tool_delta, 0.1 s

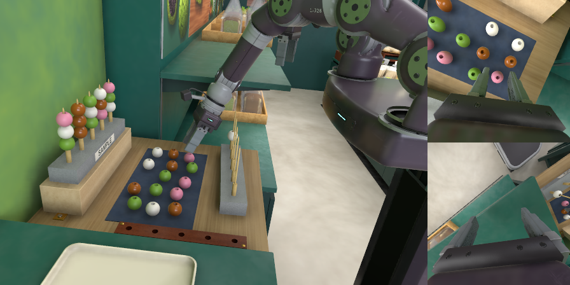R 262 191 1127, 0 100 0, -50 0 -87, 94. L -37 416 873, -43 90 -8, -19 0 98, 42. Base. Camera 450, 4 42 91, 100 -9 0

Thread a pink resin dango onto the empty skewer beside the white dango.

R500500500 L493499512 B500500500
